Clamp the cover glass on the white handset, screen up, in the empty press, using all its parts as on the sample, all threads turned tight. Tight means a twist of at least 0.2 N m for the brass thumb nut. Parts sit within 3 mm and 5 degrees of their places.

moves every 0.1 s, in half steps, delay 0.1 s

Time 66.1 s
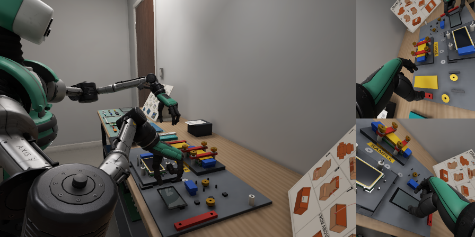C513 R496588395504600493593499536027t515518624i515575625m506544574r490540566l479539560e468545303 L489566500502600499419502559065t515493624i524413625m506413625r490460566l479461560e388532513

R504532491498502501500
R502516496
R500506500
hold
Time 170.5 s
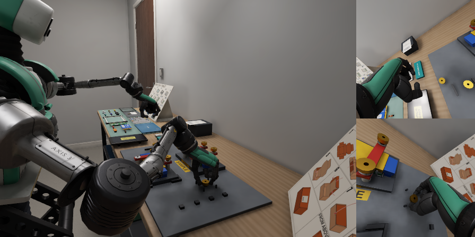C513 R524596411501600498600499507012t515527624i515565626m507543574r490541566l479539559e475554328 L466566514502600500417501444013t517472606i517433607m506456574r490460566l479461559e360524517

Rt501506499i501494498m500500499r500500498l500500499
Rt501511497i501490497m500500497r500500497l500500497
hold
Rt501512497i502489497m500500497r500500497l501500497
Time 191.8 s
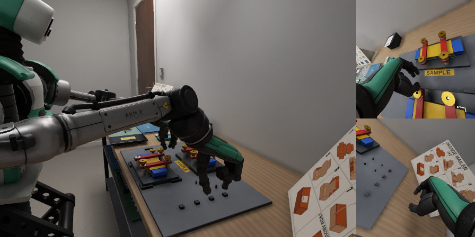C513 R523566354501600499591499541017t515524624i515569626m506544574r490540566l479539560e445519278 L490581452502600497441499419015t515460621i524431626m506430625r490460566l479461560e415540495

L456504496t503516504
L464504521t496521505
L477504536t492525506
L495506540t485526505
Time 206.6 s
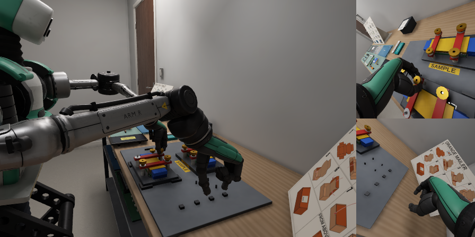C513 R522566353501600500591499541017t515524624i515569626m506544574r490540566l479539560e445519278 L483582449502600498472499404021t516473625i524437626m507437626r490460566l479461560e423519491

Lt499497499i499502499m500501499
Lt501483495i498506497m499505497r500500498l500500498
Lt503471490i498512495m499510495r500500497l500500497
Lt504465485i497517493m499515493
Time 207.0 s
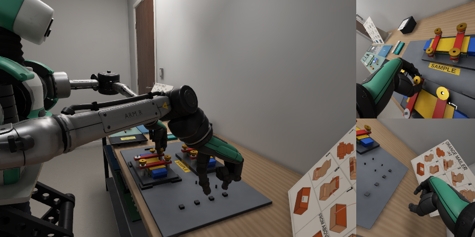C513 R522566353501600500591499541017t515524624i515569626m506544574r490540566l479539560e445519278 L483582449502600498472498404017t515471624i524438625m506438625r490460565l479461558e423519491

Lt504467486r500500497l501500497
Li497518493r500500497
Lt505468487l501499498
Lr500500497l500500498
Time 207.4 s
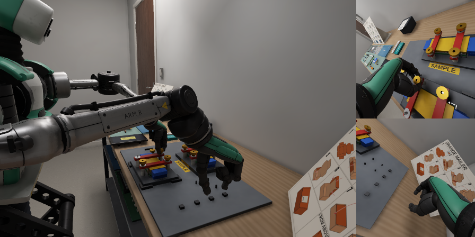C513 R522566353501600500591499541017t515524624i515569626m506544574r490540566l479539560e445519278 L483582449502600498472499404016t514470624i525439625m506439625r491460561l479460555e423519491

Lt504476491i497514495m500510495l500500498
L500496500t504477492i497513496m500509496r500500497l500500498
Ll500499498
Lr499499498
hold
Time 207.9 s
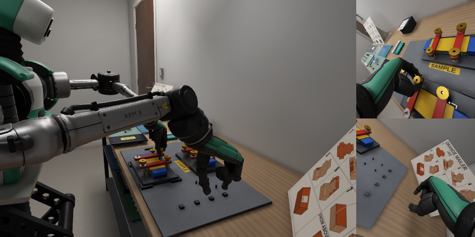C513 R523566353501600500591499541017t515524624i515569626m506544574r490540566l479539560e445519278 L483582449502600498472499404017t515471624i524439626m506439625r490460558l479460552e423519491

L500498500500508500500
L501498502500536500500t504476492r500499499l500499499
L501498502500564500500
L501498502499578498500t504475491i498514495m499510496r500499499e449480548
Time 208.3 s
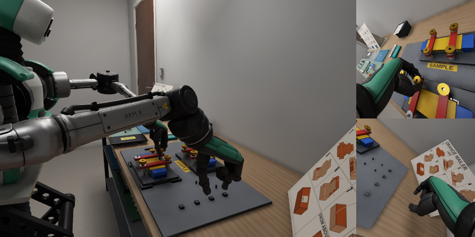C513 R522566353501600500591499541017t515524624i515569626m506544574r490540566l479539560e445519278 L483582449501600498450499414017t517471624i524438626m506440624r490459557l478459551e419518496

L502498499499582498500t502471489i497516494m500510496r500498499
L502498499500582500500t499476492i498514495m500507497l500499500
L502498499500582500500t497474490i497515494m500508496e443494541
L503498498500582500500t497471488i497517493m500509495
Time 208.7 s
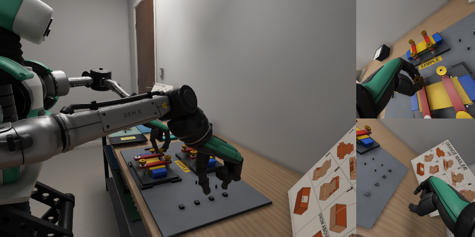C513 R522566354501600500591499541017t515524624i515569626m506544574r490540566l479539560e445519278 L483582449500600497410499457015t520470624i524439626m505441624r490457556l478458551e407515505

L502498499499582498500t497468486i497519492m500511494
L500500500500486500500m501510495e509500495
Lt495468487i497518493
hold
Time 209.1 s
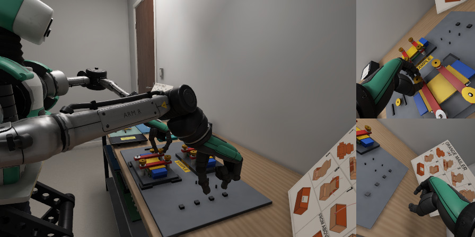C513 R522566353501600499591499541017t515524624i515569626m506544574r490540566l479539560e445519278 L483582449500600497406499466015t518470624i525440625m506440624r490457556l478458551e405515506

hold
hold
L500500500500522500500
L500500500500542500500
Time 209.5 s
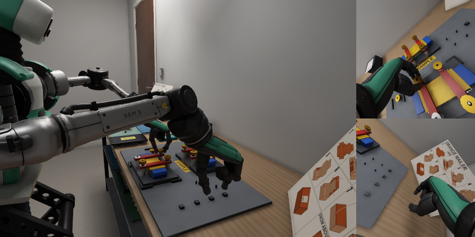C513 R522566353501600500591499541017t515524624i515569626m506544574r490540566l479539560e445519278 L483582449500600497405499470015t517470624i524439625m506440624r490457556l478458551e404515507

R500500500 L500500500500552500500
L500500500500550500500
L500498500500532500500e485494506
Lt496469486
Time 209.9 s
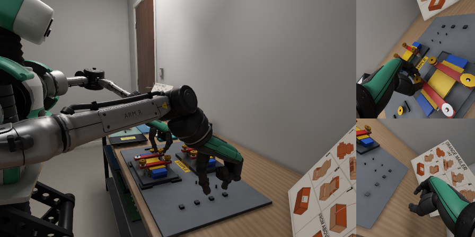C513 R522566354501600500591499541017t515524624i515569626m506544574r490540566l479539560e445519278 L483582449499600497400499501014t520469624i524438626m506441624r490457556l478458551e399515510

L501500497
Lt494469486i497519492
L501498497500504500500
L499500498500518500500
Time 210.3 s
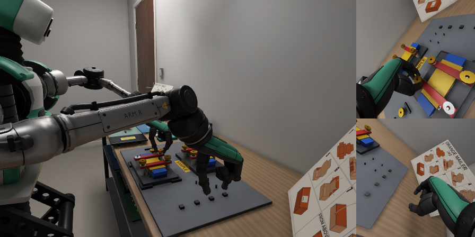C513 R522566354501600499591499541017t515524624i515569626m506544574r490540566l479539560e445519278 L483582449499600497400499504014t520469624i525439625m506441624r490457556l478458551e399514510

L499500498500532500500t493469486m500510496
L499500498500540500500
L499500498500538500500
L499500498500524500500
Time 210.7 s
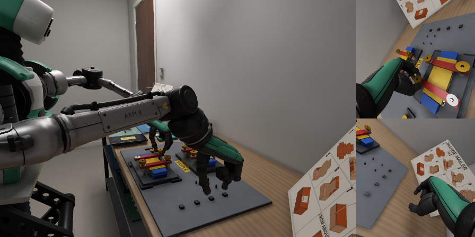C513 R522566354501600500591499541017t515524624i515569626m506544574r490540566l479539560e445519278 L483582449499600498404500527014t519469624i526438626m506441624r490457556l478458551e396515511

L499500498500510500500
L499500498500504500500t493470486
hold
hold
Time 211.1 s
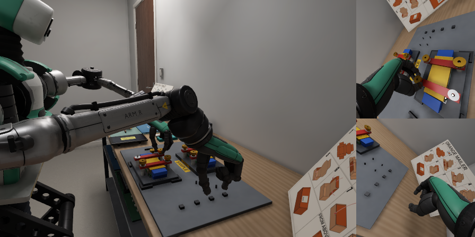C513 R522566353501600500591499541017t515524624i515569626m506544574r490540566l479539560e445519278 L483582450499600498405500531014t519469624i526438626m506441624r490457556l478458551e396515511

L499500498500498500500t497477492i496514495m500508497
L499500498500496500500t497492498i499505499m500503499
Lt500501500i500499500m500499500
Lt500501500
